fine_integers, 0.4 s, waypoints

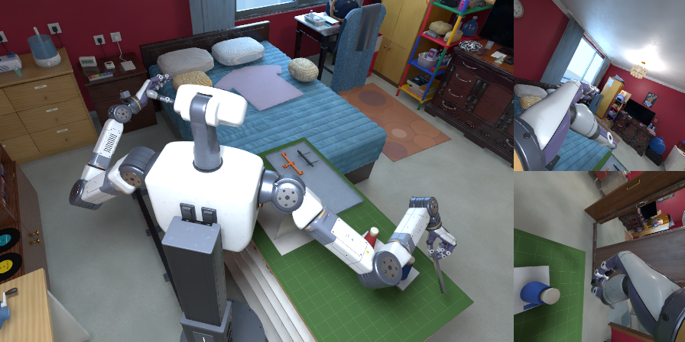R 207 -784 227, -39 -3 -92, 15 -99 -4, 7, tips 15 34 124, 23 55 125, 6 56 125, -10 40 60, -20 37 55. L 524 318 557, 47 -87 -16, -83 -37 -42, 96, tips 15 12 123, 21 -106 124, 4 -106 125, -13 -107 122, -28 -104 102. Base. Camera -552 -243 1276, 69 12 -71, 21 -98 3
20705,-78389,22665,-30623,-2500,6252,682,1461,3364,12385,2331,5520,12516,556,5571,12471,-1005,3964,5980,-2033,3724,5513,52358,31823,55692,15512,-14651,17186,9600,1501,1196,12309,2112,-10564,12424,397,-10618,12530,-1256,-10691,12154,-2815,-10436,10222,0,0,0

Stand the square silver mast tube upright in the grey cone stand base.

23747,-76223,27875,-29585,-5044,310,0,1671,5202,11737,2141,4540,12131,524,4704,12056,-1035,3990,5921,-1959,3711,5536,52337,31871,55688,15512,-14646,17188,9600,1500,1195,12310,2112,-10562,12425,397,-10616,12531,-1257,-10692,12153,-2815,-10435,10223,8,6,0
